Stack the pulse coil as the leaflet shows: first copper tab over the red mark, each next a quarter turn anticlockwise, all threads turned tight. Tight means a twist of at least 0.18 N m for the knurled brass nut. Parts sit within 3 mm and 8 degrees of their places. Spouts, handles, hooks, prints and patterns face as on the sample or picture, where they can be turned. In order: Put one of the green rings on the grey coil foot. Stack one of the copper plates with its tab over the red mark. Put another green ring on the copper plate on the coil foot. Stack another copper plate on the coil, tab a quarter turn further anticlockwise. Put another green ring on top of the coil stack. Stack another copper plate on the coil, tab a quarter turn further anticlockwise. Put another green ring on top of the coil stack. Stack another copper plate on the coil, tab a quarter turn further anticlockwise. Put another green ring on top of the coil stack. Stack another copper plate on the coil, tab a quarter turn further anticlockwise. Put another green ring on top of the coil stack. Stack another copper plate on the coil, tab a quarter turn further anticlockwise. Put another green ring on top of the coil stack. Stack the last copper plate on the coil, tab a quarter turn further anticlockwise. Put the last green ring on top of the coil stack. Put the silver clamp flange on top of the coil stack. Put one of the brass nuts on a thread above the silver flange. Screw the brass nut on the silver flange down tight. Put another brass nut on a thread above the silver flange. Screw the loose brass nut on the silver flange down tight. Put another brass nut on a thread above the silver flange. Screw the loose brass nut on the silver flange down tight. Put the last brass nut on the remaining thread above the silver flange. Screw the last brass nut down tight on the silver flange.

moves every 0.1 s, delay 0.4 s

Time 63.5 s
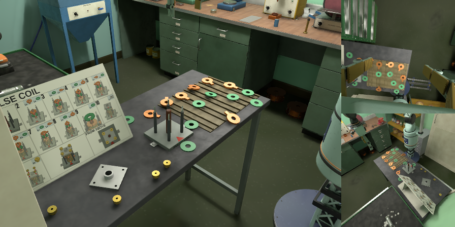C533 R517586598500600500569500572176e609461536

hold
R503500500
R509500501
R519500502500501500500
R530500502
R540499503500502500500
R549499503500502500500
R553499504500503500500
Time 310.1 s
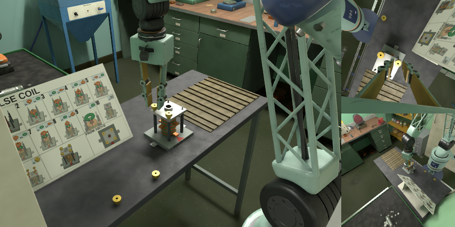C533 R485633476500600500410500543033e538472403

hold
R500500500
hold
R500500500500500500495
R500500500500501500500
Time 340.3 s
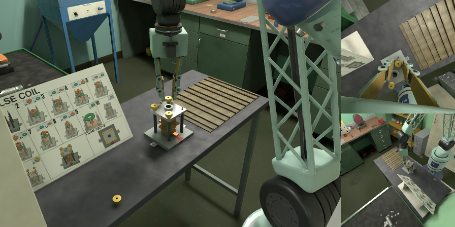C533 R497633488500600500597500525033e542473409

R500500500500459500500
R500500500500459500500
R500500500500459500500
R500500500500459500500
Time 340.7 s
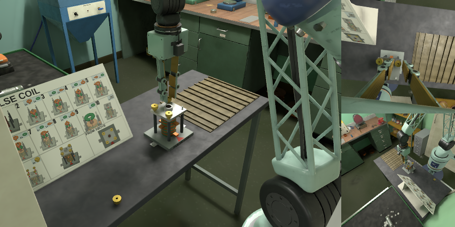C533 R497633489500600500565500576033e542473409

R500500500500459500500
R500500500500459500500
R500500500500459500500
R500500500500460500500
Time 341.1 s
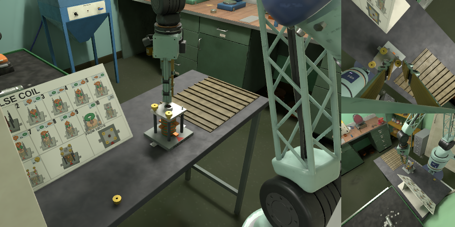C533 R497633488500600500509500600033e542473409

R500500500500461500500
R500500500500468500500
R500500500500478500500
R500500500500489500500
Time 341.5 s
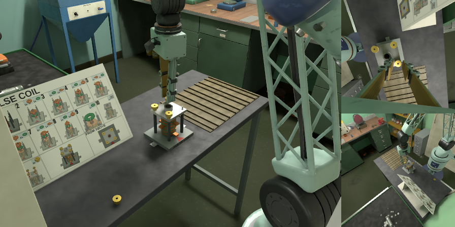C533 R497633488500600500450500586033e542473409

hold
hold
R500500500500501500488
hold
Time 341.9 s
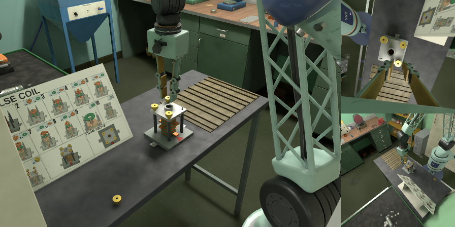C533 R497633488500600500419500558033e542473409

hold
hold
hold
R500500500500500500494
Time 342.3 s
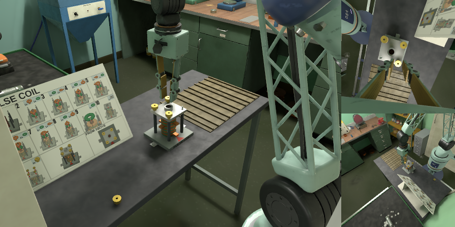C533 R497633488500600500419500558033e542473409

hold
hold
R500501500500501500500
R500502500500507500500
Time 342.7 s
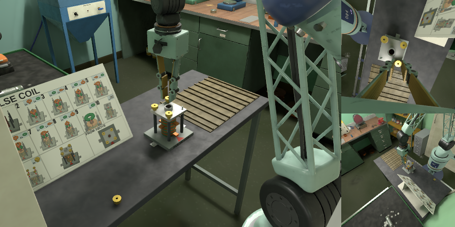C533 R497633488500600500419500558024e542473409

R500503500500516500500
R500504500500528500500
R500504500500537500500
R500504500500541500500
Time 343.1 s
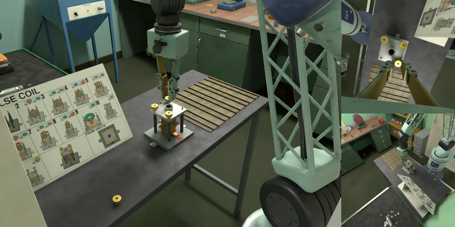C533 R497633488500600500420500559024e542473409

R500504500500541500500
R500503500500541500500
R500503500500542500500
R500503500500542500500
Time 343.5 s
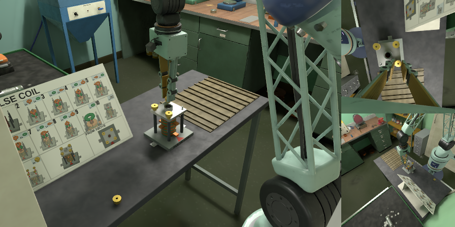C533 R497633488500600500453500588024e542473409

R500503500500542500500
R500503500500542500500
R500503500500541500500
R500503500500541500500
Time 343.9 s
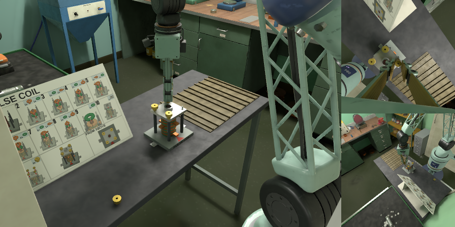C533 R497633488500600500512500599024e542473409

R500503500500542500500
R500503500500542500500
R500503500500541500500
R500503500500541500500
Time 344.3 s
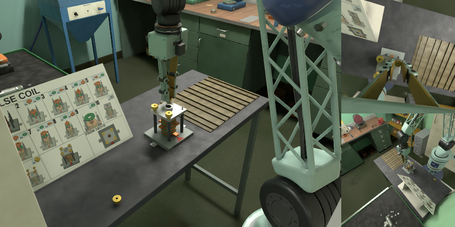C533 R497633488500600500567500574024e542473409

R500503500500542500500
R500503500500542500500
R500503500500542500500
R500503500500541500500
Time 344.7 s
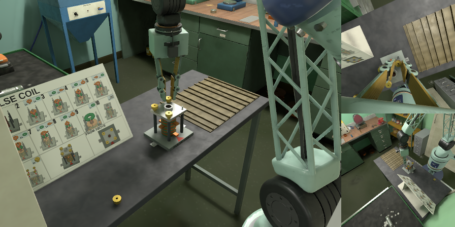C533 R497633488500600500598500522024e542473409

R500503500500541500500
R500503500500542500500
R500503500500542500500
R500503500500542500500
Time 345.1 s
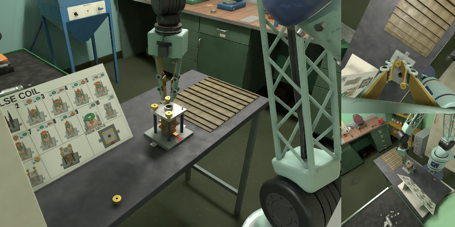C533 R497633488500600500592500461024e542473409

R500503500500542500500
R500503500500541500500
R500503500500541500500
R500503500500542500500
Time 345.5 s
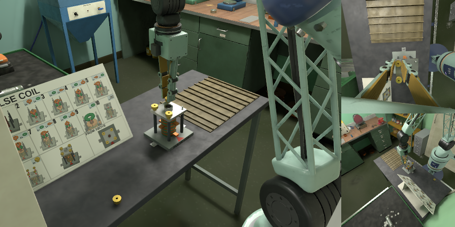C533 R497633488500600500552500415024e542473409

R500503500500542500500
R500503500500541500500
R500503500500540500500
R500501500500532500500
